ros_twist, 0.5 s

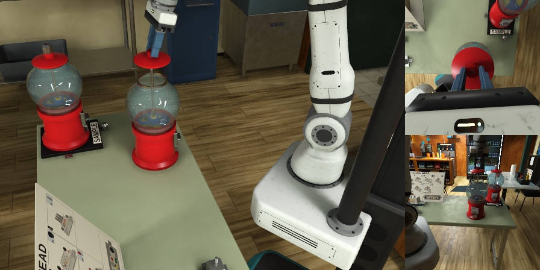R 545 141 1221, 14 22 -96, 86 -51 0, 27. Base. Camera -128 906 1685, 44 -67 -60, -82 -57 4

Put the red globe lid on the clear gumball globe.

twist: {linear: {x: 0.003, y: 0.000, z: -0.017}, angular: {x: 0.00, y: 0.00, z: 0.00}}
gripper: {position: 0.000}
cmd_vel: {linear: {x: 0.000, y: 0.000}, angular: {z: 0.000}}
